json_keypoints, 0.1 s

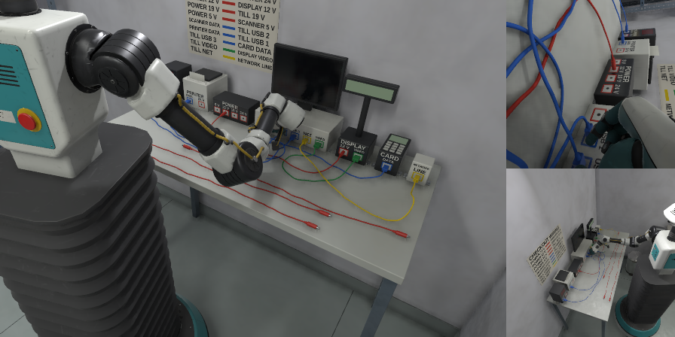R 562 -401 49, 66 -23 -72, 32 95 0, 14, tips 15 27 124, 15 67 125, 7 43 74, -10 40 66, -22 39 59. Base. Camera -553 -555 695, 79 17 -59, 23 -97 3
{"arm": {"points": [483.3, -374.4, 135.7, 556.7, -417.5, 49.4, 567.6, -385.5, 49.4], "thumb": [14.9, 26.7, 124.1], "index": [15.3, 67.4, 125.0], "middle": [6.6, 43.4, 73.7], "ring": [-10.3, 40.4, 66.0], "little": [-21.7, 39.3, 59.1]}, "base": [0.0, 0.0, 0.000]}

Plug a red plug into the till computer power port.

{"arm": {"points": [465.0, -372.6, 156.2, 533.6, -419.7, 68.1, 546.7, -389.3, 68.3], "thumb": [14.9, 25.7, 124.1], "index": [15.3, 68.4, 125.0], "ring": [-9.3, 40.4, 66.0], "little": [-20.6, 39.3, 60.1]}, "base": [0.1, 0.0, 0.000]}
